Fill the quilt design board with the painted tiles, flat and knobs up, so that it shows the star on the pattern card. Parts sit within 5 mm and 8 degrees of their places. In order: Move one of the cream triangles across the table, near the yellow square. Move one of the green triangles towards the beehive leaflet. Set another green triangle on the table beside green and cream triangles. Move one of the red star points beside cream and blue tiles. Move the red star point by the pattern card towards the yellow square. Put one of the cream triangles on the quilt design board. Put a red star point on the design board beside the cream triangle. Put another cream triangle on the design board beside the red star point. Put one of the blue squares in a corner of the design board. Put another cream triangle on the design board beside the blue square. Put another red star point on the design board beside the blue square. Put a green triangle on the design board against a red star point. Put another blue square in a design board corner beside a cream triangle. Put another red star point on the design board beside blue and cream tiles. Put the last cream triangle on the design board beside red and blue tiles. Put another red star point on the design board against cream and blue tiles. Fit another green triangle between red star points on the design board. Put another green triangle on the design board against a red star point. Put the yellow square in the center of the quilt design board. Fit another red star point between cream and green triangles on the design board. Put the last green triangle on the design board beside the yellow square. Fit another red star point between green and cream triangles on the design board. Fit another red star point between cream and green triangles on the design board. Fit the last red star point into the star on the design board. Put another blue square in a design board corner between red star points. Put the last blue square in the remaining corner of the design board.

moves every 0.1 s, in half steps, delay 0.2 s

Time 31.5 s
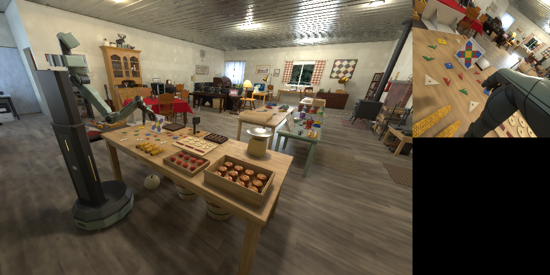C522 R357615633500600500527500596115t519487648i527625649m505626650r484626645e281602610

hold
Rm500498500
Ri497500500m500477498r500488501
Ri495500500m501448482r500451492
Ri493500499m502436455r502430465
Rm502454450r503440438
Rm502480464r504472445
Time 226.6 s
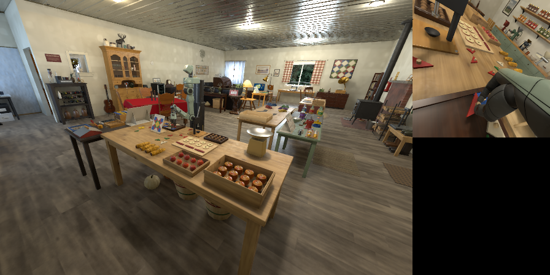C522 R396670777499600500510500401000t519544649i521571650m508553580r487550571e447659848

R499516503
R500512500
R500510500
R500510500
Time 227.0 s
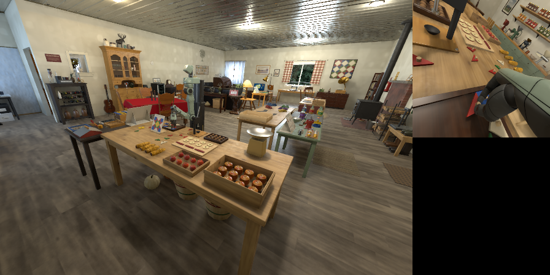C522 R396673778499600500509500400000t519544649i521571650m508553580r487550571e449659850

R500506496
R501502493
R500502496
R499504498
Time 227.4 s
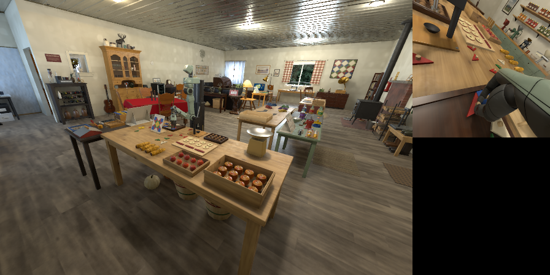C522 R396674777499600500510500400000t519544649i521571650m508553580r487550571e449659850

hold
hold
R500498500t500503499
Rt500501500i500499500
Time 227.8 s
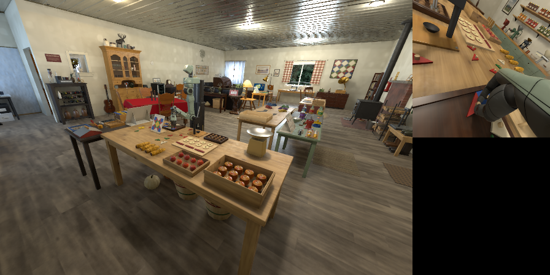C522 R396674777499600500509500400000t519544649i521571650m508553580r487550571e449659850

Rt500499500i500501500
hold
Rt500499500i500501500
Rt500499500i500501500
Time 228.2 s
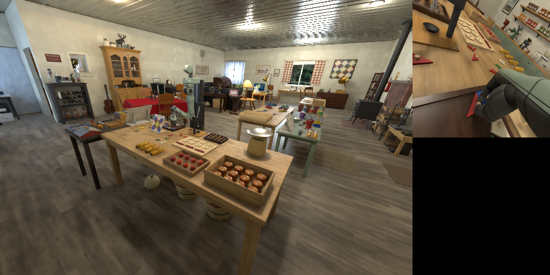C522 R395674777499600500509500400001t519542649i521572650m508553580r487550571e449659850

R500498500t500497500i499503500
R500494500t500494500i499505500m500500502r500499503
R499474494m500498504r500499505
R498456481500504500500i500502500m500498505r500499506
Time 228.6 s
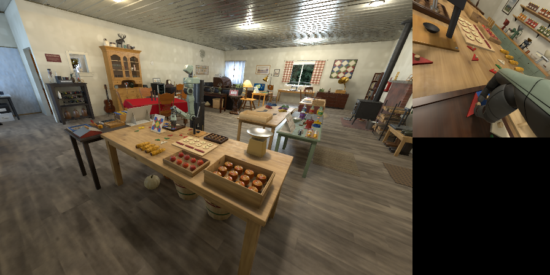C522 R396674777499600500509500400005t519539649i521575650m508553580r487550571e449659850

R496462447500512500500m500498505r500499505
R494478413500522500500m500500503r500500504
R495490395500526500500m500500503r500500502
R496496392500524500500m500501502r500500501
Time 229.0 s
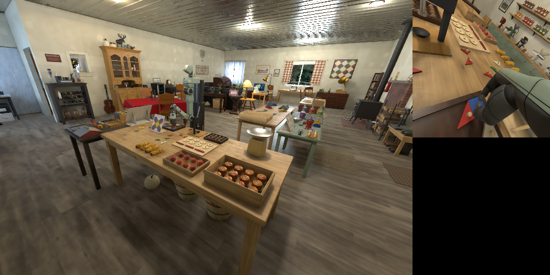C522 R395666766499600500500500400008t519536649i521577650m508551586r487548578e440660844

R495498393498522501500
R492498392496518502500m499501501
R490500393497512499500m499501501
R488500394497506499500
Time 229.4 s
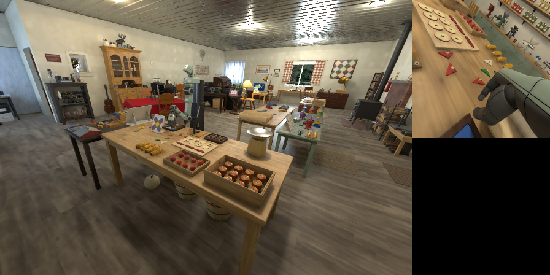C522 R393666742499600501484501401009t519536649i521577650m508551588r487548579e431659831

R488500394496498502500
R488500394498492501500
R486500393498490501500
R486500393496490502500
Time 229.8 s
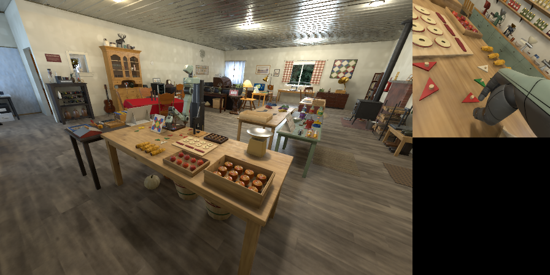C522 R391666719500600501484501401009t519536649i521577650m508552589r487548579e424654813

R486500395
R486500393498498501500
R486500393498500501500
R484500394498504501500
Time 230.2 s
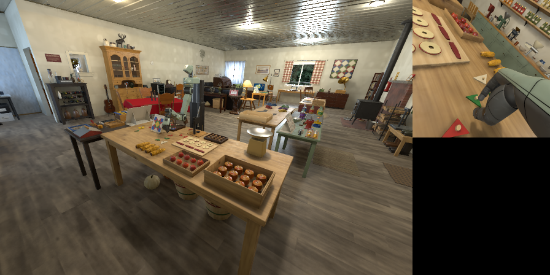C522 R388666695499600501489501401009t519536649i521577650m508552589r487548579e418646796

R485500397496506502500
R486502399496508502500
R488508407496508502500
R489514420496506502500
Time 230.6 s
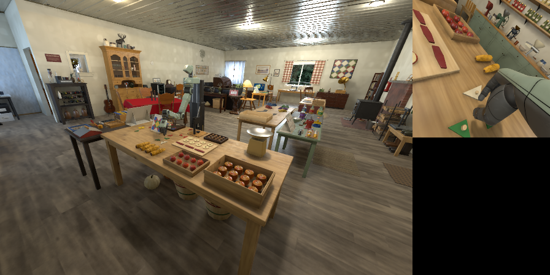C522 R385666672499600501485501401009t519536649i521577650m508552589r487548579e414633779

R491526449
R495536478496502502500
R498530496
hold
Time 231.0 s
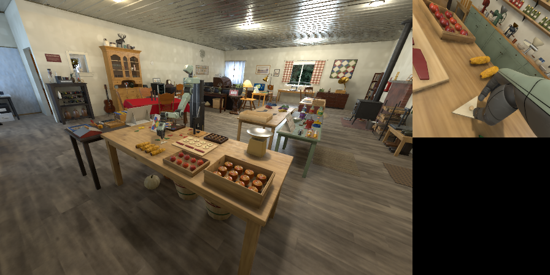C522 R383671660499600501482501402009t519536649i521577650m508552589r487548579e413625771

hold
hold
R498516501
R500532500
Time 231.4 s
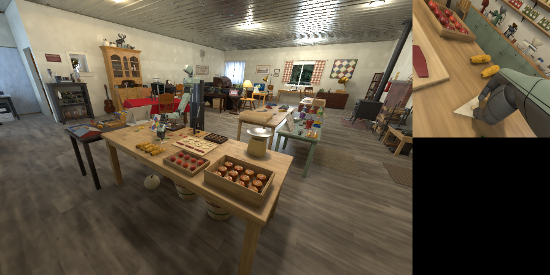C522 R383672660499600500482500402009t519536649i521577650m508552589r487548579e413626771

R501534502
R500524500
R500514500
hold
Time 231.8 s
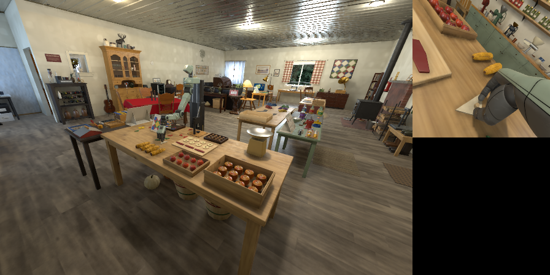C522 R383679660499600500482500402009t519536649i521577650m508552589r487548579e413627772

hold
Rt500504500i500497500
R500500500t500506500i500496500
Ri500495500
Rt500500499i500495500
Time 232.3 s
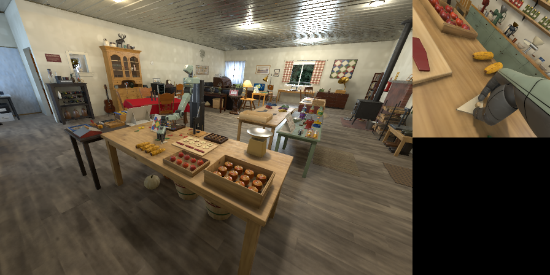C522 R383679660499600500482499402008t519537649i521576650m508552589r487548579e413627772

Ri500495500
Rt501505499i501497499
Rt501508499i501496498m500500497r500500497
Rm501500496r500500496
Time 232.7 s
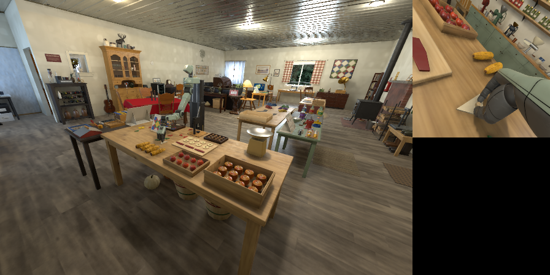C522 R383679660499600500482499402003t519539648i521570650m508552589r487548579e413627772

Rt500504499
Rm500500496r500500497
R500484500m500500496r500500497
R500458500m500500496r500501497
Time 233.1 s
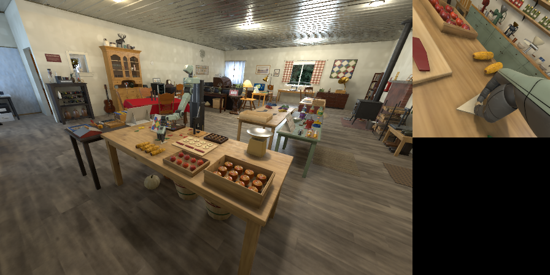C522 R383679660499600500482499402000t519543648i522570650m508552586r487548576e413627772

R503444516
R506450543
R508462562m500501499r500501499
R510474578
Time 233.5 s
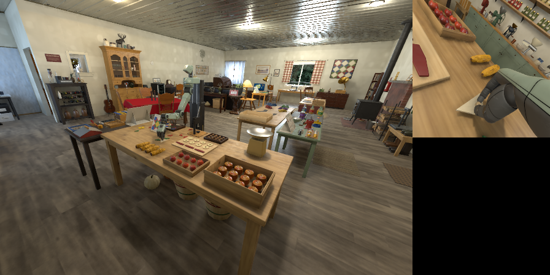C522 R383670663498600499482499402000t519543648i522570650m508552581r487549572e414630775

R512488591502498499500
R514498601
R514500607
R515502609
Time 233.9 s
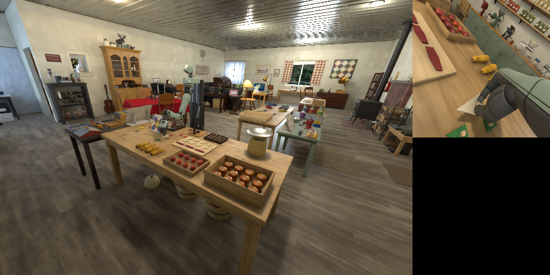C522 R386665681498600498483498402000t519543648i522570650m508553580r487550572e417642789

R517504608
R517504608
R517504608
R514502607504498498500
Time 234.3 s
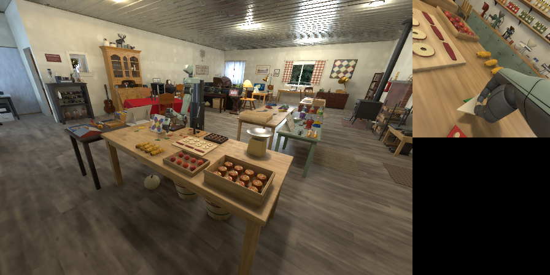C522 R390665704498600498483498402000t519543648i522570650m508553580r487550572e422652807

R513502608
R509502610
R507504610504498498500
R503502610504496498500
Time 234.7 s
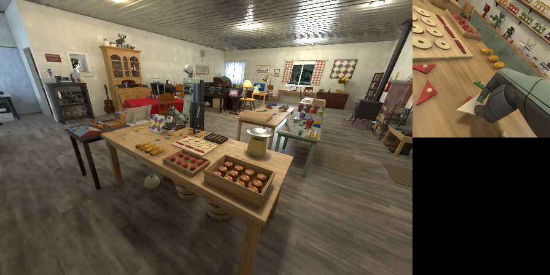C522 R393665728498600498484498401000t519543648i522570650m508553580r487550572e428658824

R500502609
R499502603504496498500
R498502595502496499500
R496502576
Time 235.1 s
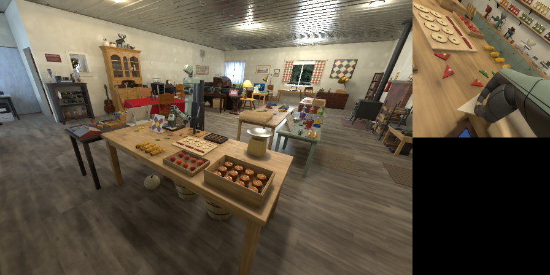C522 R394666752499600499486499401000t519543648i522570650m508553580r487550572e436660840

R498502555504498498500
R499502533
hold
hold
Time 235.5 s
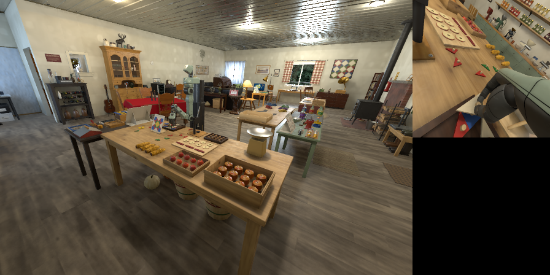C522 R393666766499600499488499401000t519543648i522570650m508553580r487550572e442660846

hold
hold
B494500500
B482500500
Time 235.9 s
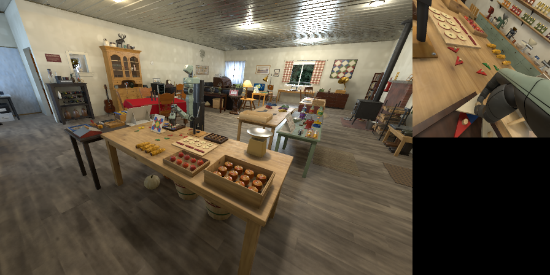C522 R393666767499600500488500401000t519543648i522570650m508553580r487550572e442660846

B469500500
B462500501
R502498505499500503500 B462500501
B470500500
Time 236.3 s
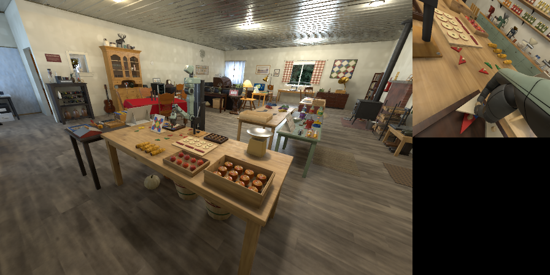C522 R399666775500600500488500401000t519543648i522570650m508553580r487550572e448660855

R498502496500500500500 B484500500
hold
hold
hold
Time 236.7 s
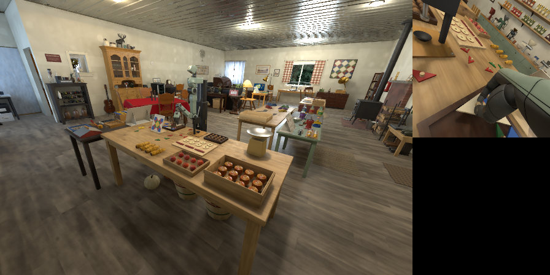C522 R405665784499600499488499401000t519543648i522570650m508553580r487550572e454660862

hold
R498498501
R495500498
R495510498t501504499
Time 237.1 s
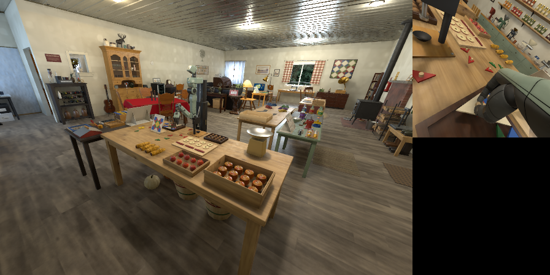C522 R405666783499600500488500401000t519543648i522570650m508553580r487550572e454660862

R500516500
R501510502
hold
hold
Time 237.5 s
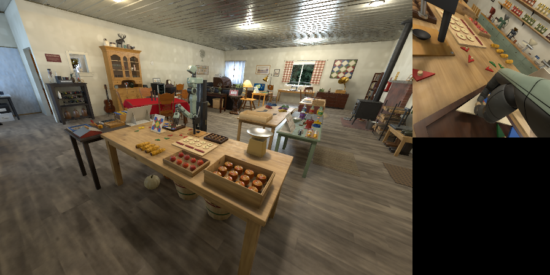C522 R404668783499600500488500401000t519543648i522570650m508553580r487550572e454660863

hold
R501516502500504500500
R502530504500506500500
R503526503
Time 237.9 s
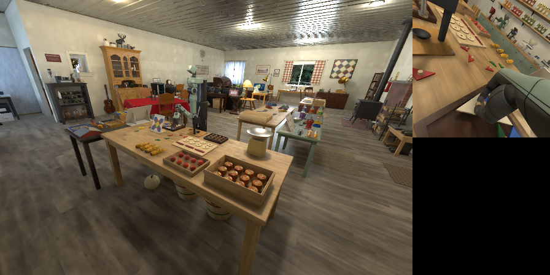C522 R404668783499600500487500401000t519543648i522570650m508553580r487550572e455660864

R500516500
R500512500
R499510498
R499506494
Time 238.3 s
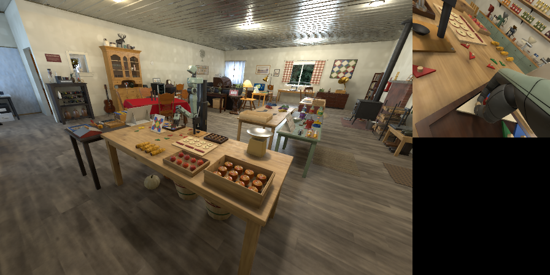C522 R404673784499600500485500401000t519543648i522570650m508553580r487550572e458659866

R497502488
R498500490
R498502496
R500502500
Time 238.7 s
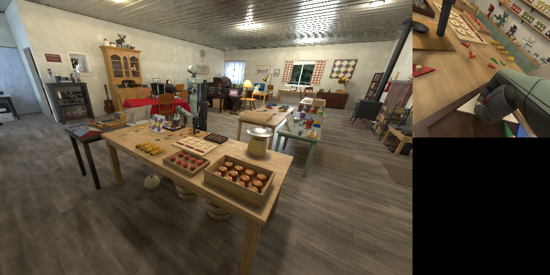C522 R404675782499600500485500401000t519543648i522570650m508553580r487550572e457659866

Rt501504499i500498500
hold
hold
Rt501503499i500498499
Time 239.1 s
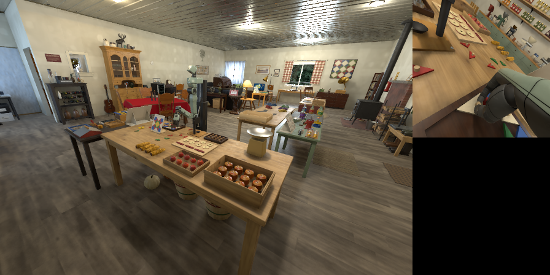C522 R404675782499600500485500401000t519543648i521571650m508553580r487550572e457659866

R500500500t500501500i500499500
Rt500499500i500501500
hold
Rt500499500i500501500
Rt500499500i500501500
R500498500t500497500i499504500
R500494500t500496500i499505500
R498474501m500500502r500499502
R491456504t501497500m500498504r500499505
R460454513500502500500m500498505r500499506
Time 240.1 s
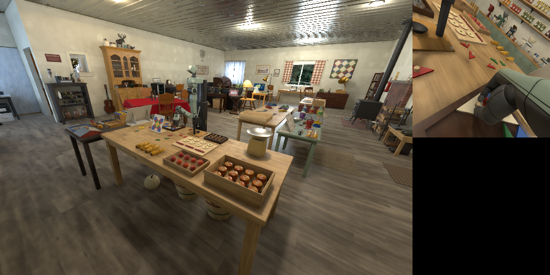C522 R404674782499600500485500401007t519539648i521575650m508553580r487550572e456659865

R430464524t500499500m500498505r500499505
R412478532500502500500t500499500m500500503
R406492535502504499500m500500503r500500502
R412498532m499501502
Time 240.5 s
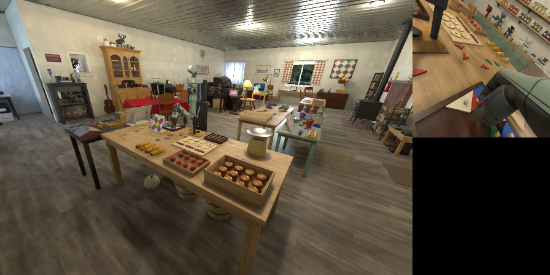C522 R393665786499600499484499401008t520537648i521577650m508551586r487549578e447660857

R425500529r500500501
R451508517501502502500m500501501
R474516509m500501501
R491512504
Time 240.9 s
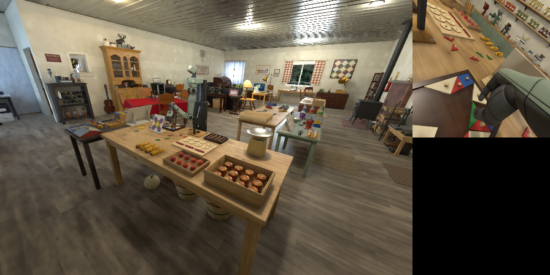C522 R376664792499600500482499402009t520536648i521577650m508552589r487549580e438659853

hold
hold
R498520496
R498538495
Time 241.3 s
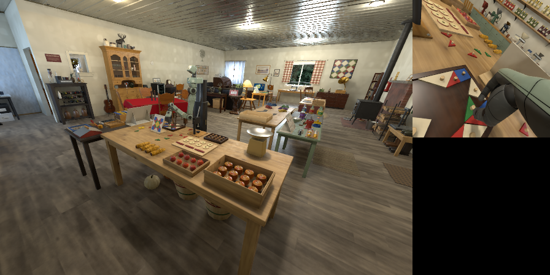C522 R374666793499600500482500402009t520536648i521577650m508552589r487548580e438659853

R498540496
R500530500
R500516500
R500506500
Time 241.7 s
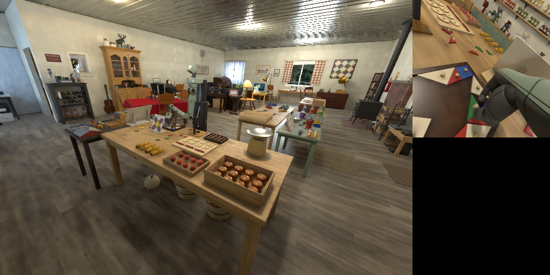C522 R373673792499600500482500402009t520536648i521577650m508552589r487548580e442659855

hold
hold
Ri500499500
R500498500t500504500i501495500
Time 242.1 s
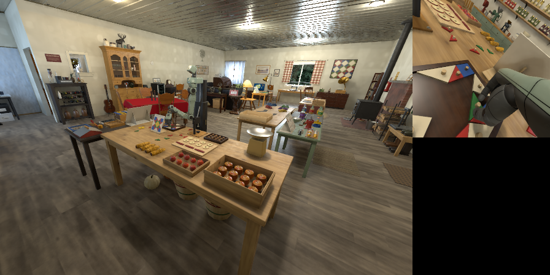C522 R373675792499600500482500402009t520536648i521576650m508552589r487548580e442659855

hold
Ri501495500
Rt500503500i500495500
Rt500503500i500495500
Ri500495500
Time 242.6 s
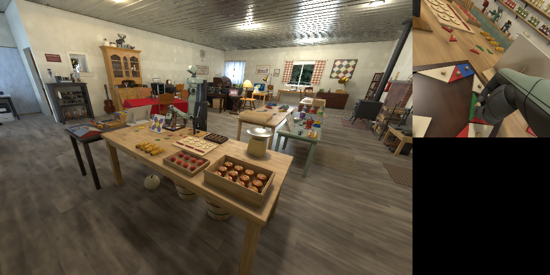C522 R373675792499600500482500402002t520540648i522570650m508553589r487548580e442659855

Rt499500500i500498499
Rt500504499i501495498m500500497r500500498
Rm500500496r500500496
Rt501506499i501495499
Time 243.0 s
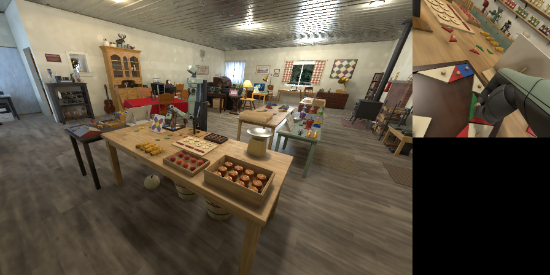C522 R373674792499600500482500402001t519540649i522568650m508553589r487548579e442659855

R501500502500498500500m500500496r500500496
R503500501500496500500m500500496r500500497
R503500501500496500500m500500496r500501497
R501500502500496500500
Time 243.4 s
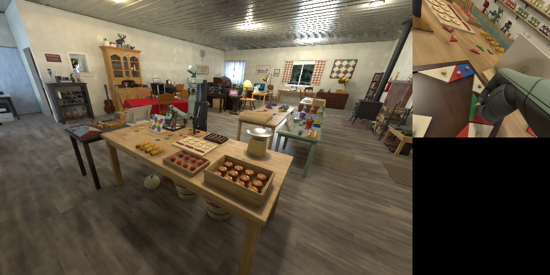C522 R373674793499600500483500401000t520541649i522568651m508553583r487549574e442659855

hold
Rm500500498r500501498
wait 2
R500498500t500502499i500497499m500500501r500500501
Rt499500500i500499500
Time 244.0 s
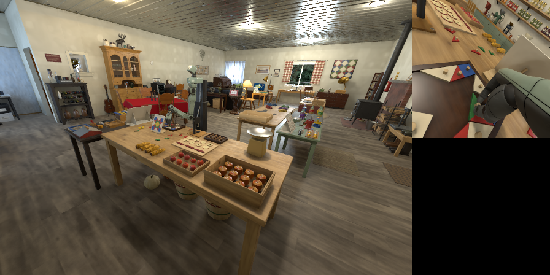C522 R374674793499600500485500401000t520542649i522568651m508553580r487550571e442659855

Rt500499500i500501500
hold
Rt501499500i500501500
Ri500502500
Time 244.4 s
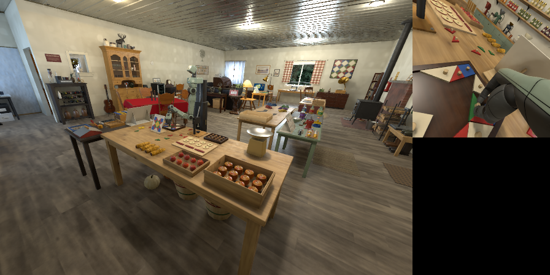C522 R374674793499600500485500401002t519540649i522569651m508553581r487550572e442659855

R500498500t500495500i499505500
R502494499t500495500i499507500m500499504r500499504
R503472497500498500500t500497500m500499506r500498505
R509452490500492500500m500500506r500499506
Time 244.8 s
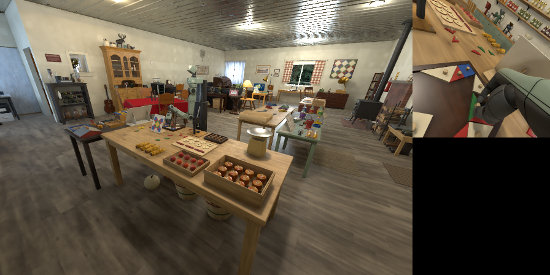C522 R374674793499600500485500401008t520536649i521574651m508553582r487550573e441659855

R525454467500480500500m500500503
R539470446502470499500m500500503
R548484435502464499500m500500502r500500501
R549494433499462498500
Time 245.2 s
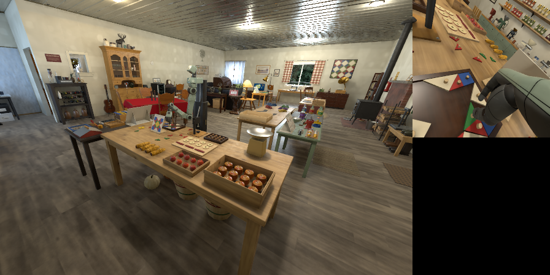C522 R379665786498600500499500400010t520535649i521577651m508552588r487549579e435658850

R550498434499462498500
R550500434499462498500
R549502433499462498500
R549502433500464500500
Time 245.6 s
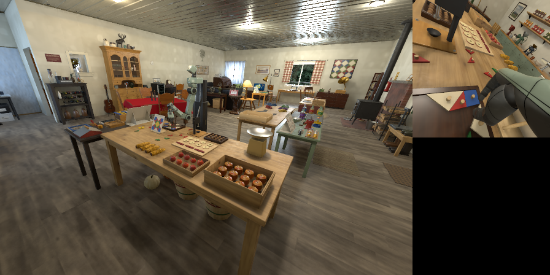C522 R390664772499600500527501404010t520535649i521577651m508552589r487549579e431657843

R551500432500464500500
R551500432497462499500
R551500432497462499500
R553502431499462498500
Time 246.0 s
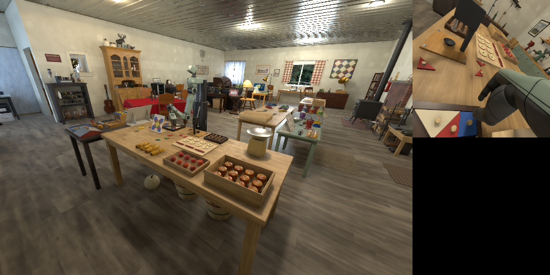C522 R401664757498600500553501415010t520535649i521577651m508552589r487549579e428654833

R553500431499462498500
R552500434499464498500
R552500434499464498500
R552500434499464498500
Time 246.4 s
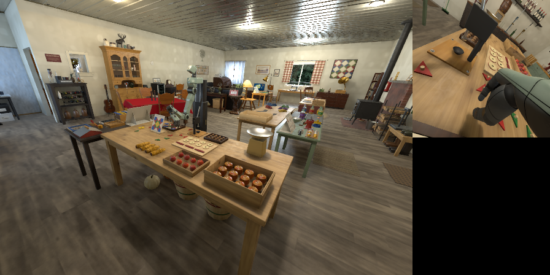C522 R412664742498600501575502434010t520535649i521577651m508552589r487549579e426649821

R552500434498464501500
R552500434498462501500
R551500436499462498500
R551500436499464498500
